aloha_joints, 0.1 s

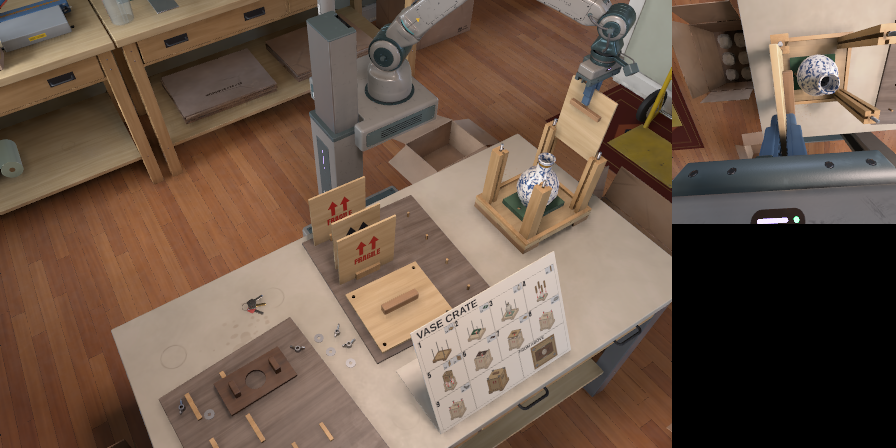R joints 56 36 -11 68 6 76 24, 340 -531 395, -1 -1 -100, -100 1 1, 6. Torso joints 607. Base. Camera -814 -1258 1361, 29 57 -77, 86 -50 -5
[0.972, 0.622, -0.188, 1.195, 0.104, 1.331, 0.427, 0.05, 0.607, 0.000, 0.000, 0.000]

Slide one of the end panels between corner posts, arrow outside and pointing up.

[0.972, 0.645, -0.187, 1.273, 0.112, 1.231, 0.418, 0.00, 0.607, 0.000, 0.000, 0.000]
